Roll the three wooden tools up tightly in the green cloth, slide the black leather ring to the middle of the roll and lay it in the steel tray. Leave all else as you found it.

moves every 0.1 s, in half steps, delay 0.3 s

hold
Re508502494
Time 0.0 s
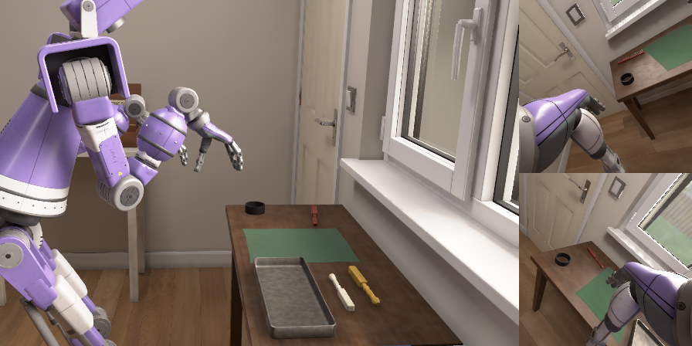C514 R476592620500600500592500539096t515488623i521606624m504606625r487607622e416600581 L428608691500600500408500460096t515512623i521394624m504394625r487393622e341595670

Re519504483
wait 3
B501500499
B505500490
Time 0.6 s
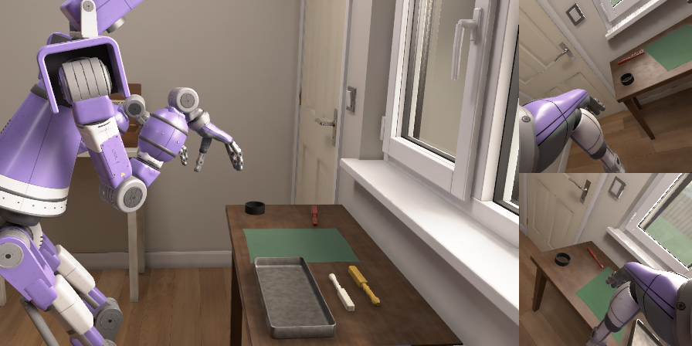C514 R476592620500600500592500539096t515488623i521606624m504606625r487607622e418601579 L428608691500600500408500460096t515512623i521394624m504394625r487393622e341595670

B514499474
B524498455
B531498443
B535497436
B534497437
B529498446
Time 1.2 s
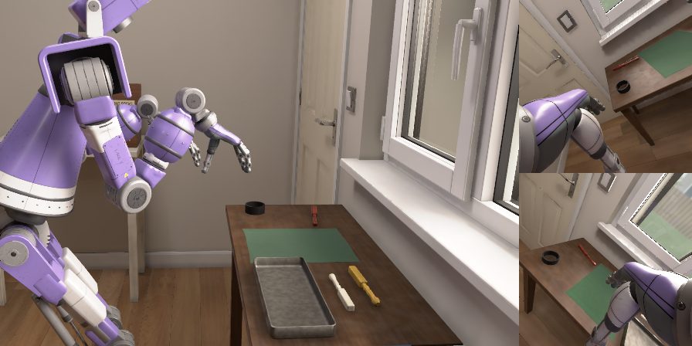C514 R484592613500600500595500531096t515488623i521606624m504606625r487607622e422601578 L443608688500600500405500469096t515512623i521394624m504394625r487393622e351595674

B521499460
B511499478
hold
hold
hold
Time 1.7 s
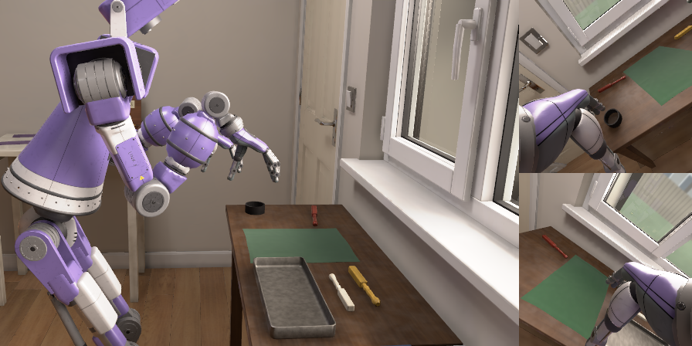C514 R502593596500600500599500512096t515488623i521606624m504606625r487607622e435601573 L476608677500600500401500488096t515512623i521394624m504394625r487393622e385595682

hold
hold
hold
hold
hold
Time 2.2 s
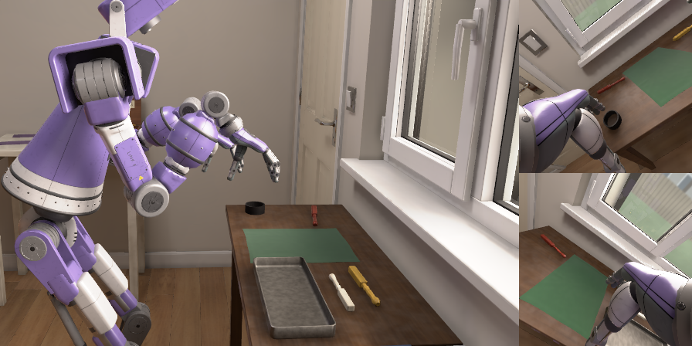C514 R502592595500600500599500512096t515488623i521606624m504606625r487607622e435601572 L476608677500600500401500488096t515512623i521394624m504394625r487393622e386595682

Rr500498500
Ri501500500m501500500r500475500
Ri502500500m502500500r501445484
Rr502440459
Ri502500500r503460446
Rr502488463
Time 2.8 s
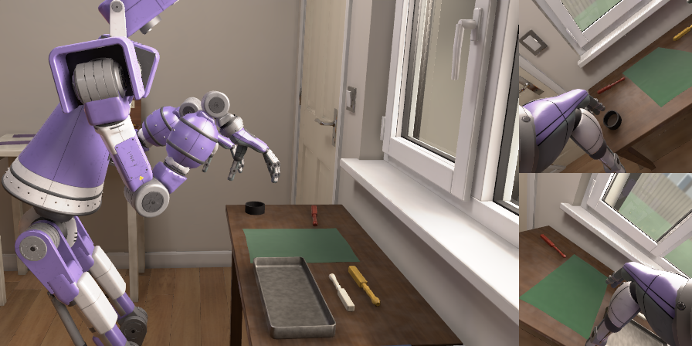C514 R502592595500600500599500512096t515488623i522605624m505606625r488580621e435601572 L476608677500600500401500488096t515512623i521394624m504394625r487393622e386595682

Rr501498483
Rr500500495
hold
Lr500502501
Rr500500499 Li501500500m501500500r500525500
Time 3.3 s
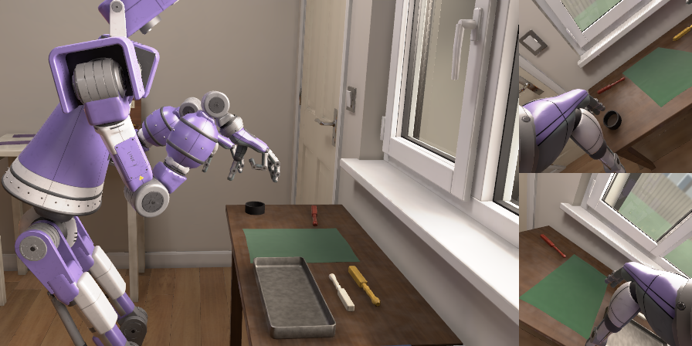C514 R502592595500600500599500512096t515488623i524605624m506606625r490540569e435601572 L476608677500600500401500488096t515512623i521394624m504394625r487393622e386595682

Li502500500m502500500r501555484
Lr502560458
Li502500500r503540446
Lr502513463
Lr501502483
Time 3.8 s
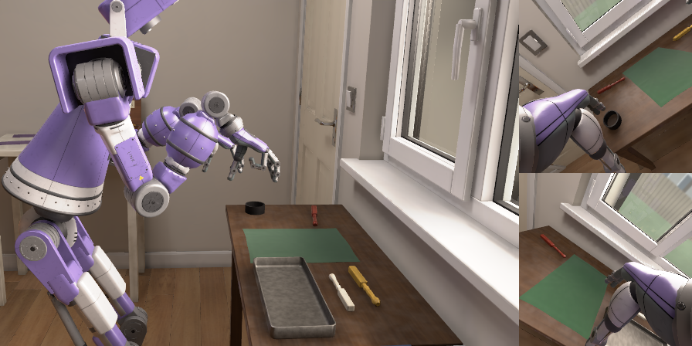C514 R502592595500600500599500512096t515488623i524605624m506606625r490540566e435601572 L476608677500600500401500488096t515512623i522395624m505394625r488434616e386595682

Lr500500495
R500502500 L500502500r500500497
R500516500500500502500e494512508 L498516500500500502500e496504510
R498536500e493530516 L498534500e493514520
R498552500e491546518 L496550500e491524524
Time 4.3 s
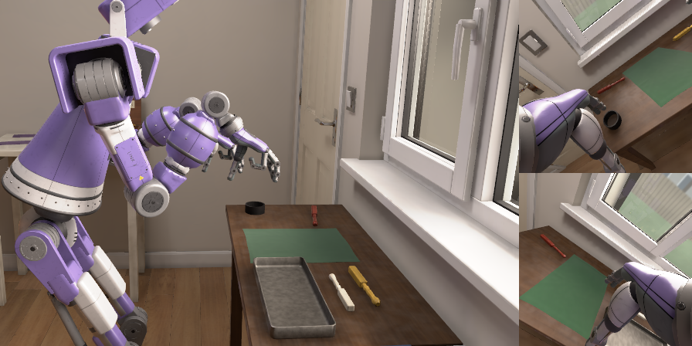C514 R502592595500600500599500512096t515488623i524605624m506606625r490540566e435601572 L476608677500600500401500488096t515512623i524395624m506394625r490460567e386595682

R500552500e491550516 L498552500e491530520
R500550500e491548516 L500550500e493530518
R500544500e495544516 L504546500e497528520
R502536500e499540518 L504538502e497514534
R502530500e503536522 L502536500e499512536
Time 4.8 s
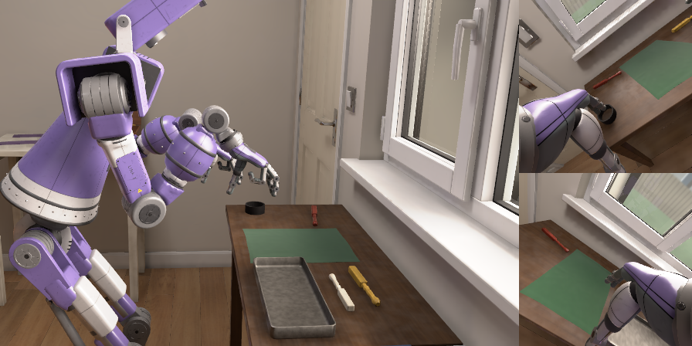C514 R502605595499600500599501512096t515488623i524605624m506606625r490540566e432612576 L475621677499600500401499488096t515512623i524395624m506394625r490460566e384601687

R500516500500500498500e505528524 L498524500498500502500e501514524
Re503510518
L500502500500500500500
R502500500
hold
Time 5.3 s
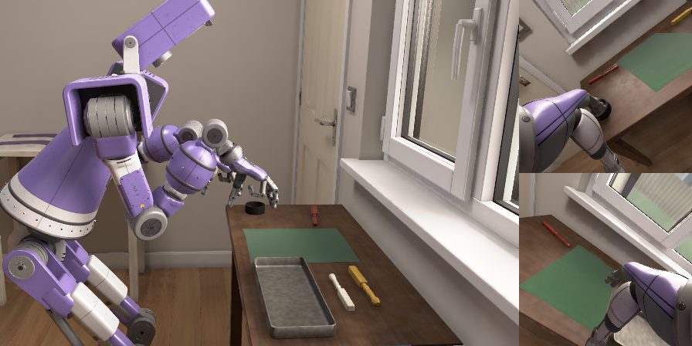C514 R502611595500600500599500512096t515488623i524605624m506606625r490540566e432619581 L475628677498600499401498488096t515512623i524395624m506394625r490460566e384605693

hold
R516506491t500505501i500491501m500494500e515506481 L522502501500502500500t500495501i500509501m500506500
R533512479t500511501i500486501m500489500e535510459 L546502502500504500500t500489501i500514501m500511500
R557520466500498500500t500511501i500486500m500488500e556514432 L576506505500506500500t500489501i500514500m500512500
R572526455t500513500i500489500m500488500e567512414 L596508507500506500500t500487500i500511500m500512500
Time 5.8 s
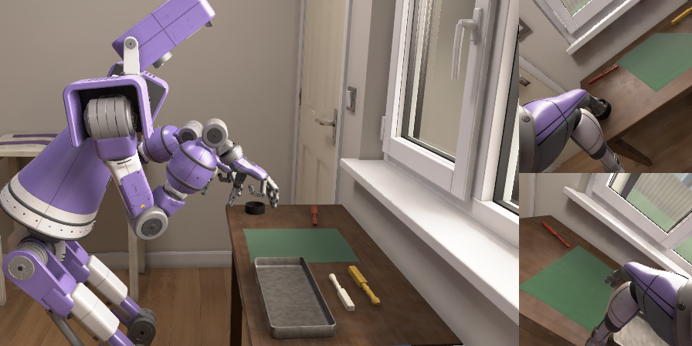C514 R503611595500600500599500512096t515489623i524603625m506605625r490540566e434619580 L477628677499600499401499488096t515511623i524397625m506395625r490460566e386605693

R584528449t500512500i500488500m500488500e573506399 L610506506500508500500t500488500i500512500m500512500
R588528447500498500500t500513500i500487500m500488500e568496396 L612504506500508498500t500487500i500513500m500512500
R590530445t500513500i500488500m500488500e562488394 L614506506500508498500t500487500i500512500m500512500
R588530447t500512500i500489500m500488500e554480398 L612508506500510498500t500488500i500511500m500512500
R588528447502498498500t500510500i500495500m500488500e551470400 L612506506500510498500t500490500i500505500m500512500
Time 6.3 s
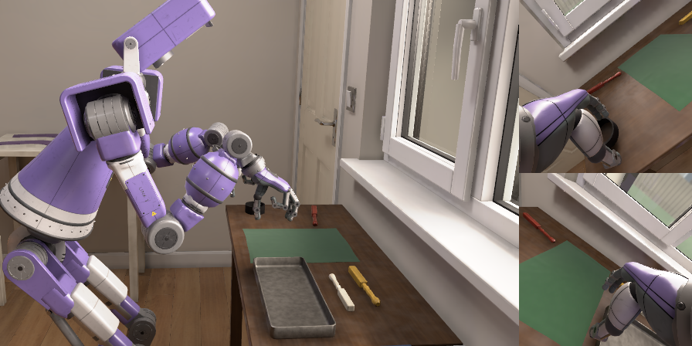C514 R522618583500600499599501513060t515508624i524581625m506586625r490540566e450621558 L502630678498600499400498495060t515492624i524419625m506415625r490460566e411607697

R586528447t500508500i500496500m500495500e545468418 L612506506500508498500t500492500i500504500m500505500
R586530445t500502500m500496500e536470451 L612506504500508496500t500498500m500504500
R586530447500498500500t500499500i500499500m501499500 L612508506500508496500t500501500i500501500m501500500
R588528447t500503499i500497499m500496499 L610510506500508498500t500497499i500503499m500504499r500500499
R588530449500498498500t500502500i500499500m500499500 L602516504502506498500t500498500i500501500m500501500r500501500
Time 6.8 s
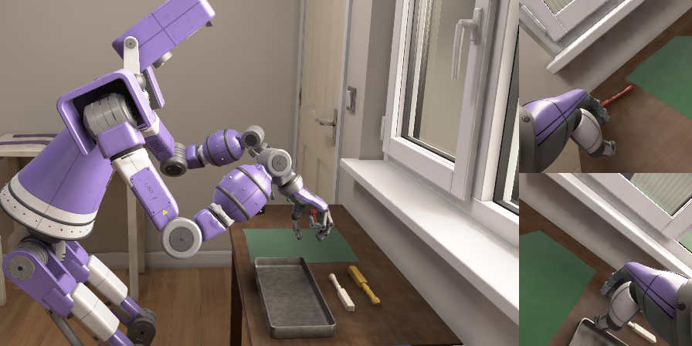C514 R545625569499600500599501514034t515522624i524571625m506572625r490540566e463614536 L531631679499600499400499503034t515478624i524429625m506428625r490460566e438605692

R584530451t500504500i500498500m500498500 L578518501t500496500i500502500m500502500r500500499
R578530453500498498500t500508499i499497500m500496499r500500498 L556518502t500492499i499503500m500503499r500500498
R561526464500498498500t500499500i500501500m500501500r500500501 L528512501t500501500i500499500m500499500r500499500
R541520477t500498500r500500501 Lt500502500r500500501
R520512491r500500501 Lm500498501
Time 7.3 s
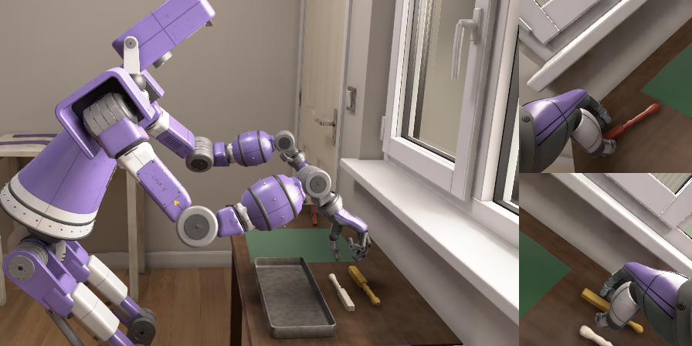C514 R567633555499600500599501515028t515526624i524568625m506569625r490540566e474604533 L555635680499600500400499507028t515474624i524432625m506431625r490460565e458597683

hold
L500500500
R500500500
R500500500
hold
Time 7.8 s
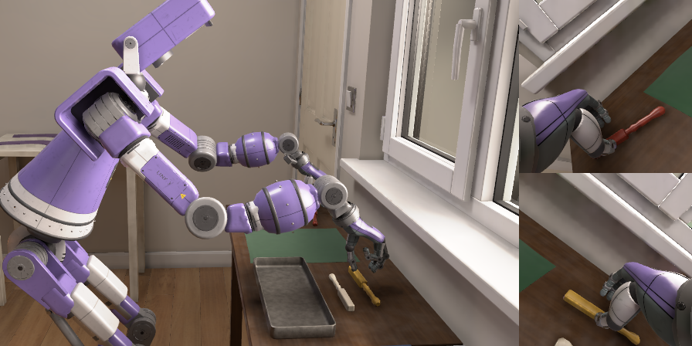C514 R572635551500600500599500516032t515524624i524570625m506571625r490540566e477601534 L556635680500600500400500507031t515476624i524430625m506430625r490460566e458597682

hold
R500514500 L500514498500502500500
R498526498 L500526494500504500500
R498534498 L500534494
R498534500 L500534496
R498534500 L500534498
R500528500 L500528500
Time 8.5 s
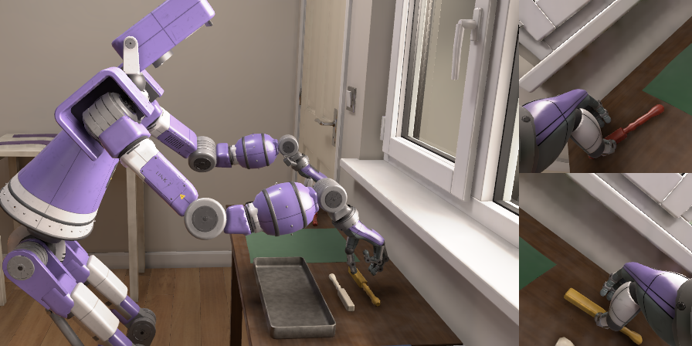C514 R572638551500600500599500516032t515524624i524570625m506571625r490540566e476602534 L556638680500600500400500508031t515476624i524430625m506430625r490460566e458598681

R500516500 L500516500
L498510500
hold
hold
R500502500t500505500i500496500m500495500 L498502500t500496500i500504500m500505500
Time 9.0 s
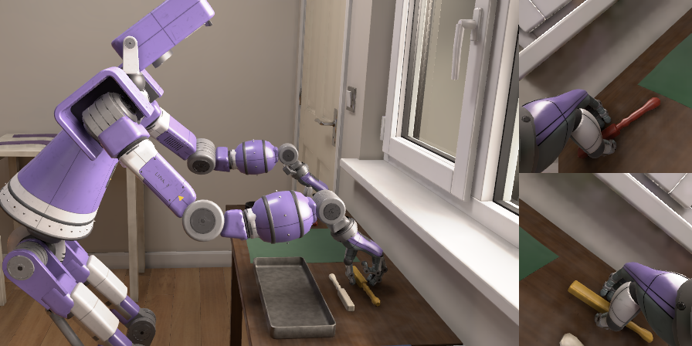C514 R572644551500600500599500516032t515523624i524570625m506571625r490540566e475603535 L556644679500600500400500509031t515476624i524430625m506430625r490460566e458599680

R500494500 L500496500
Ri500495500 L500494502t500496500i500504500m500505500
Rt500504500i500496500m500495500 Lt500497500i500505500m500505500
Ri500496500m500495500 Lt500497500m500505500
R500498500t500503500i500495500m500495500 Lt500497500i500505500m500505500
Rt500503500i500495500m500495500 Lt500497500i500505500m500505500
R500496500t500499500i500495500m500498500 L500496500t500499500i500505500m500505500
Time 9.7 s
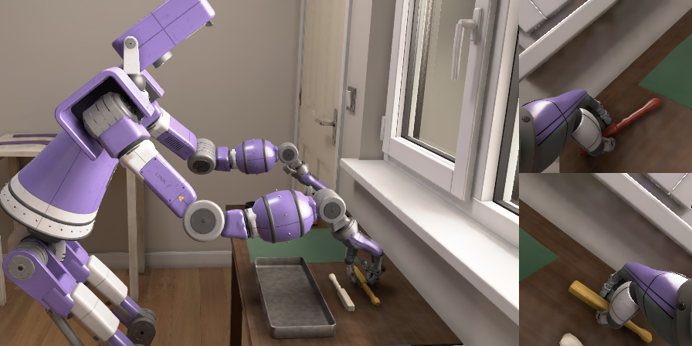C514 R572643551500600500599500516020t515529624i524565625m506564625r490540566e475603534 L556643679500600500400500508021t515472624i524435625m506437625r490460566e458599680

R500482500t500503499i500499499m500499499 L500482500t500501500i500505500m500500499
R498464502t501509498i499498499m500497498r500500498 L498464498t500497499i500501499m500502498
R489452516500502500500t502515496i499496498m500495497r500500497 L486452490500498500500t501490498i499502499m500504498r500500498
R477452535t501515496i499495498m500494497 L467450479498494500500t501484496i499503498m500506498r500500497
R460468559i499493498m500493497r500500497 L443464466500488502500t501484496i499506498m500507498
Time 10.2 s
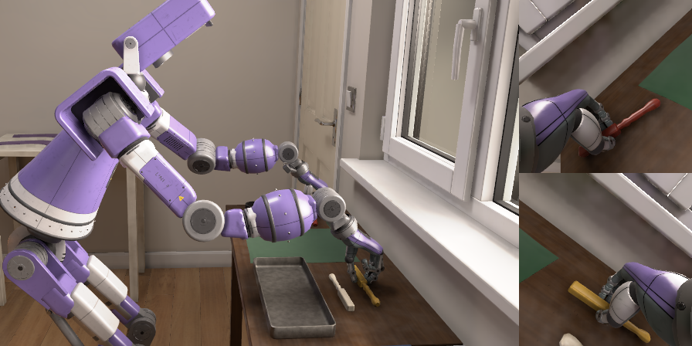C514 R572641551500600500599500516017t515529624i524560625m506561625r490540566e476603534 L556641679500600500400500508016t515472624i524442626m506441625r490460566e458598681

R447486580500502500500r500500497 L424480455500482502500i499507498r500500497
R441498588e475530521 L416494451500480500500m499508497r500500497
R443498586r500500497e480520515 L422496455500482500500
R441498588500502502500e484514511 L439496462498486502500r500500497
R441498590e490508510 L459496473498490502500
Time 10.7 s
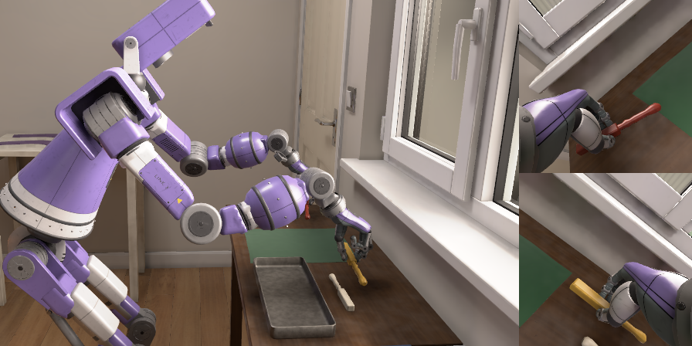C514 R564633563500600500599500515014t515531624i524561625m507560625r490540562e473607537 L545632673500600500400500500013t515469624i524441625m507441626r490460563e449603684

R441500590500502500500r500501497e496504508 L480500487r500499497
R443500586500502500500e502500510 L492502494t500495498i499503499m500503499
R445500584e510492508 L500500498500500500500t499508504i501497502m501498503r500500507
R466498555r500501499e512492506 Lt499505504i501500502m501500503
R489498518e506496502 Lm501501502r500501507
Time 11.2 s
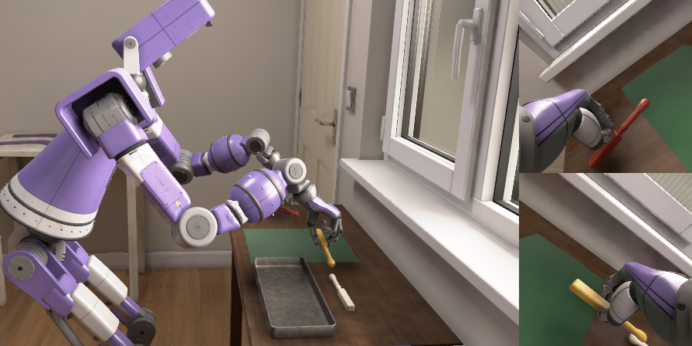C514 R548632588501600499599499512014t515531624i524561625m507560625r490541558e469610541 L531631665500600500401500489000t516457621i523446624m506448623r490459558e440609684

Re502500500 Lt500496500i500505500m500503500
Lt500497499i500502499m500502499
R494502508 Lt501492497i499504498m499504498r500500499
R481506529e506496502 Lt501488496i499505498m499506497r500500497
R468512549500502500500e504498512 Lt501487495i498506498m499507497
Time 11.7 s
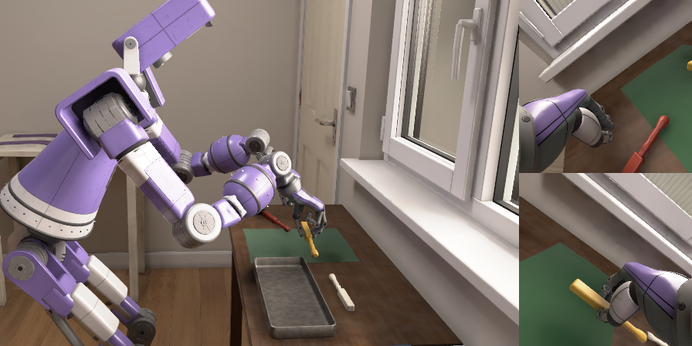C514 R542632598500600499599500512014t515531624i524561625m507560625r490542556e471609541 L531631664500600500401500489000t515461625i524447626m507449625r490460566e440610683

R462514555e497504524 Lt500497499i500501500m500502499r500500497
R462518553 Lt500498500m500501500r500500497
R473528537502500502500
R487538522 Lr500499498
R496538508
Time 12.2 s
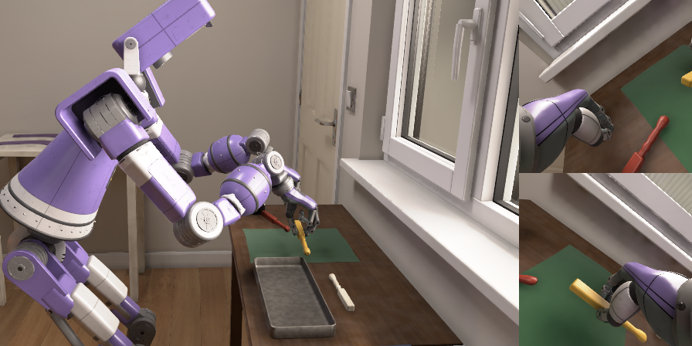C514 R536634606500600499599500511014t515531624i524561625m507560625r490542556e471609544 L531631664500600500401500489000t515458623i523449625m506451625r490460563e440610683

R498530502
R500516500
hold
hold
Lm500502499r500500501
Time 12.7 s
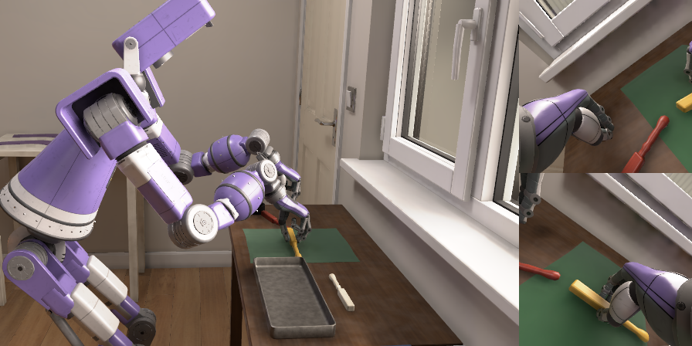C514 R533642612499600500599500511014t515531624i524561625m507560625r490542556e467612548 L531631664500600500401500489000t515458624i524449625m506450625r490459560e440610683

Rt501509498i499496499m499496499r500501500 L496502498500496500500m500501499
R500498500t500502500i500499500m500499500r500501500 L482506497500486500500t500504500i500495501m500495500r500500502
R500496498t500499500i500501500m500501500r500499500 L470510493500476500500t500513500i500487501m500484501r500501504
R500494500t500499500i500501500m500501500r500499500 L458512491500468500500t500518500i500484500m500479501r500501505
R500490500t500498500i500502500m500502500 L456514492500464500500i500486500m500485500
R500474500t500498500i500503500m500503500 L460514491500466500500
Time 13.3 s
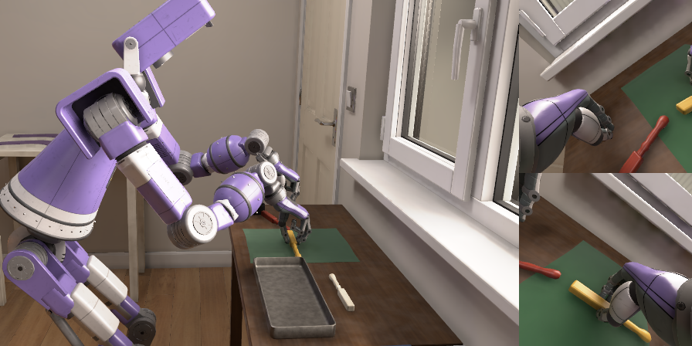C514 R533643612499600500599500511016t515530624i524561626m506561625r490543556e467612548 L528632664500600500402500482000t515459624i524446625m506448625r490459561e437612682

R502458496t500494500i500506500m500507500r500500502 L468510493502474502500i500496500
R505448484t500496500i500506500r500499505 L484504497502488502500
R513452464r500499505e521482469
R522472433r500499506e518482441
R529490411r500499505e505486426 L500500500500500500500
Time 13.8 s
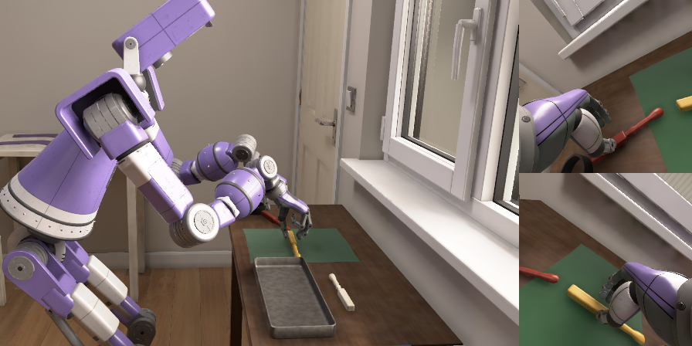C514 R533637612500600500599500511023t515527625i524565625m507565625r490542556e469611548 L519634662500600500409500458031t515476624i524430626m506430625r490460566e432616678

R533500401500500500500
R533502401r500500502 L500500500
R533504401r500500501
R533502401
R533502399500498500500
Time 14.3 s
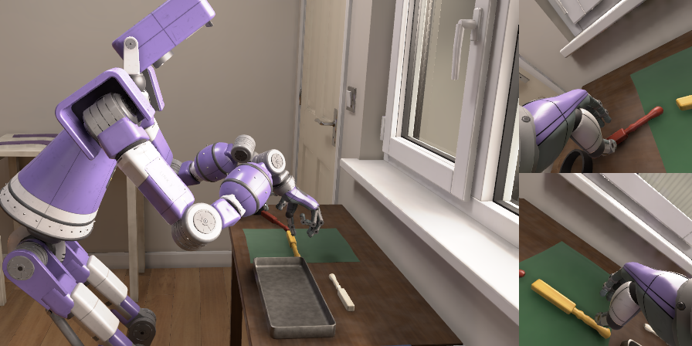C514 R538631594500600500599500511030t515524624i524569626m506569625r490540565e471608534 L518635662500600500410500456031t515476624i524430625m506430625r490460566e432616678

R533500399
R533500401
R533502401e490474444
R533502401
R533502403
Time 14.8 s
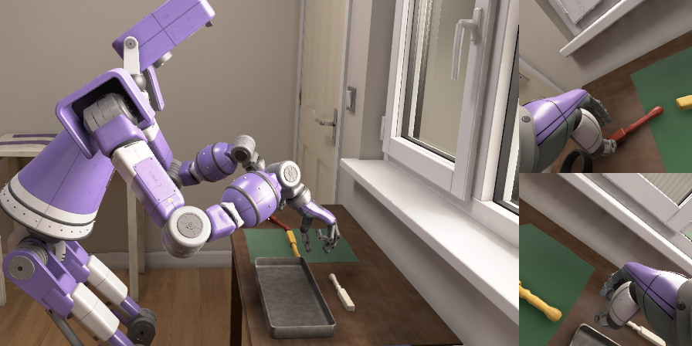C514 R547631565500600501599500512030t515524624i524569626m506569625r490540566e466603514 L519635662500600500410500456031t515476624i524430625m506430625r490460566e432616678

R531508407
R527514419
R522516437
R513512460
R505506482
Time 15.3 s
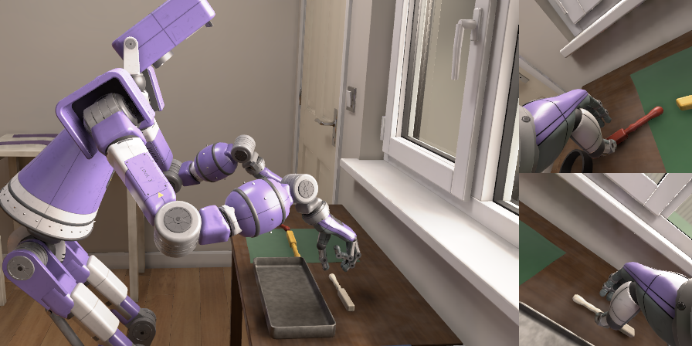C514 R555633540500600501599500512030t515524624i524569626m506569625r490540566e464597504 L519635662500600500410500456031t515476624i524430625m506430625r490460566e432616678

hold
hold
R500510496i500501500m500501500 L500510498
R502520490498498500500t500499500 L500522498
R502528488m500501500 L500530498
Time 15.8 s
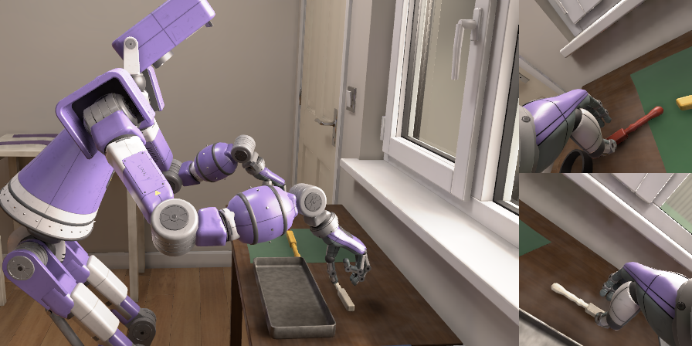C514 R558635532500600501599500512030t515524624i524569626m506569625r490540566e464596503 L519635662500600500410500456031t515476624i524430625m506430625r490460566e432616678

R502530492 L500530500500498500500
R500528496 L500528500
R500524500 L500524500
R500514500 L500514500
hold
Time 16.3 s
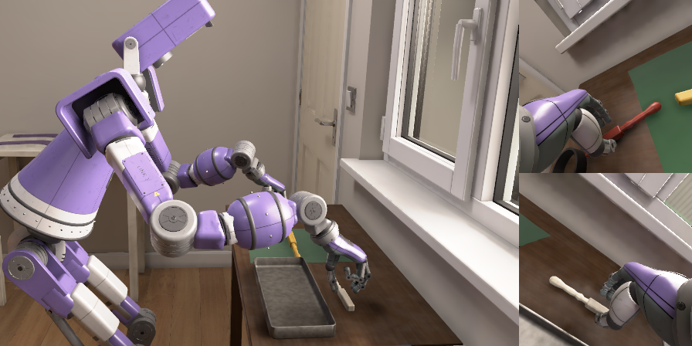C514 R558640530500600500599500513031t515523624i524570626m507570625r490540566e463597503 L519640662500600500410500456031t515476624i524430625m506430625r490460566e430617677

hold
hold
Rt500506500i500494500m500495500 Lt500495500i500505500m500505500
hold
Ri500494500m500495500 Li500505500m500505500
Rt500505500i500494500m500495500 Lt500496500i500505500m500505500
